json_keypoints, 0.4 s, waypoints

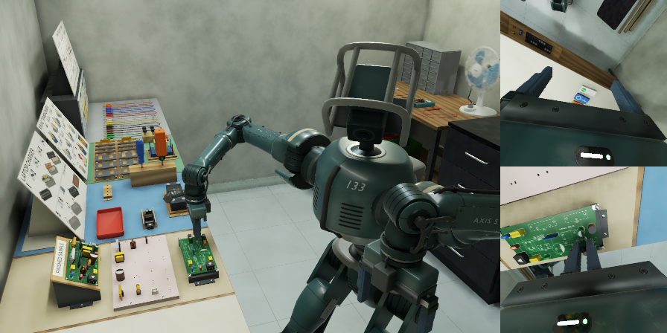R 327 -397 50, 1 0 -100, -29 -96 0, 11. L 350 366 317, 0 0 -100, 0 100 0, 110. Base. Camera 869 710 865, -51 -75 -43, -83 56 0
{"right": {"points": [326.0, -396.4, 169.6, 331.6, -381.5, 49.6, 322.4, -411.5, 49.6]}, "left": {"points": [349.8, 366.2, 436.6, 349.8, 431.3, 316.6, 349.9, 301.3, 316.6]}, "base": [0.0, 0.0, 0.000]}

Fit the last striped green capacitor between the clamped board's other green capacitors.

{"right": {"points": [326.3, -396.6, 166.6, 331.3, -384.1, 46.7, 323.6, -409.3, 46.6]}, "left": {"points": [349.7, 366.2, 436.6, 349.7, 431.2, 316.6, 349.8, 301.2, 316.6]}, "base": [0.2, 0.0, 0.000]}
